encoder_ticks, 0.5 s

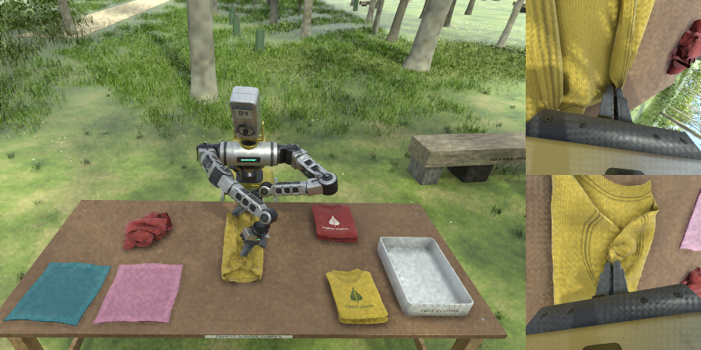R joints 99 -17 -122 40 -81 93 29, 548 -9 771, 13 -47 -87, 36 -80 48, 3. L joints 90 32 -106 133 -114 35 110, 274 -61 763, 0 -70 -71, 0 -71 70, 4. Torso joints 223. Base. Camera 1523 35 1803, -84 2 -54, 1 100 2
3179,1853,663,2502,1130,3112,2383,3,3075,2414,847,3559,747,2450,3295,4,223,0,0,2048

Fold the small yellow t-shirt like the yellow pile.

3199,1905,698,2568,1147,3067,2404,0,3107,2392,850,3554,798,2489,3293,6,223,0,0,2048
